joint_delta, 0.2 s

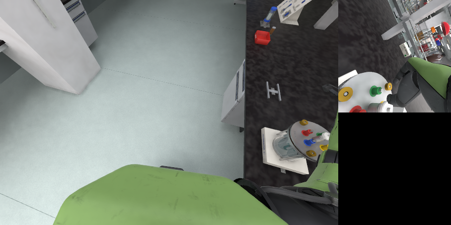R joints 31 53 64 -100 44, 400 -673 1094, -42 -5 -91, 13 -99 0, 17, tips 15 24 124, 15 70 125, 7 44 74, -10 41 66. Torso joints 851. Base. Camera 115 8 1589, 48 6 -87, 13 -99 0

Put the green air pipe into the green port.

R505503501494496501t500500500i500500500m500500500r500500500 B500500500
